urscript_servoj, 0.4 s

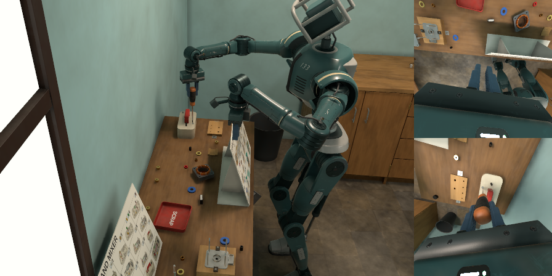R joints 73 42 -69 77 -105 97 107, 547 -280 235, -1 -1 -100, 96 26 -1, 29. L joints 94 61 -76 106 -83 106 28, 429 298 372, 0 0 -100, -32 -95 0, 13. Torso joints 474. Base. Camera 684 1620 1275, -9 -82 -56, -99 10 2
servoj([1.2823, 0.7254, -1.2127, 1.3423, -1.8262, 1.6925, 1.8681]) # right
rq_move(189) # right
servoj([1.6339, 1.0694, -1.3237, 1.8549, -1.4536, 1.8523, 0.4837]) # left
rq_move(225) # left
set_torso([0.474])
set_base([0.000, 0.000, 0.0000])

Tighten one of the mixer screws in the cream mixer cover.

servoj([1.3148, 0.7263, -1.2667, 1.3359, -1.7972, 1.6633, 0.9304]) # right
rq_move(255) # right
servoj([1.6330, 1.0697, -1.3240, 1.8554, -1.4540, 1.8516, 0.4836]) # left
